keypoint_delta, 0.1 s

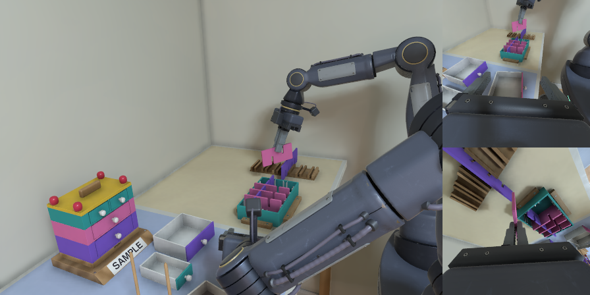R 158 396 1044, -33 94 -12, 35 0 -94, 4. L 53 411 581, 17 36 92, 98 8 -21, 110. Base. Camera 530, -2 34 94, 100 6 0

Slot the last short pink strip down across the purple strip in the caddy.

R498501464500499514489499520 L500500500500500500500500500
